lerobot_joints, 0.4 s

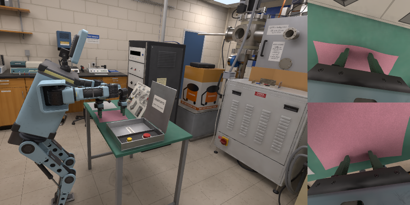R joints 118 -3 -106 101 -91 74 -79, 351 85 13, 1 0 -100, 4 -100 0, 56. L joints 102 20 -83 79 -103 89 -120, 561 92 13, 1 0 -100, 2 -100 0, 56. Torso joints 420. Base. Camera 131 -1397 625, 43 85 -30, 90 -42 8
{"right_j1.pos": 117.7, "right_j2.pos": -2.5, "right_j3.pos": -106.2, "right_j4.pos": 101.2, "right_j5.pos": -91.0, "right_j6.pos": 73.5, "right_j7.pos": -78.8, "right_grip.pos": 51, "left_j1.pos": 101.7, "left_j2.pos": 20.1, "left_j3.pos": -83.4, "left_j4.pos": 79.3, "left_j5.pos": -103.4, "left_j6.pos": 89.2, "left_j7.pos": -120.5, "left_grip.pos": 51, "t1.pos": 419.7, "forward.pos": 0.0, "left.pos": 0.0, "turn_left.pos": 0.0}

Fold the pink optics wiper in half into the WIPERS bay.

{"right_j1.pos": 117.6, "right_j2.pos": -2.5, "right_j3.pos": -106.5, "right_j4.pos": 101.2, "right_j5.pos": -91.3, "right_j6.pos": 73.3, "right_j7.pos": -78.8, "right_grip.pos": 42, "left_j1.pos": 101.5, "left_j2.pos": 19.9, "left_j3.pos": -83.5, "left_j4.pos": 79.0, "left_j5.pos": -103.6, "left_j6.pos": 89.1, "left_j7.pos": -120.1, "left_grip.pos": 44, "t1.pos": 418.7, "forward.pos": 0.2, "left.pos": -0.2, "turn_left.pos": 0.0}
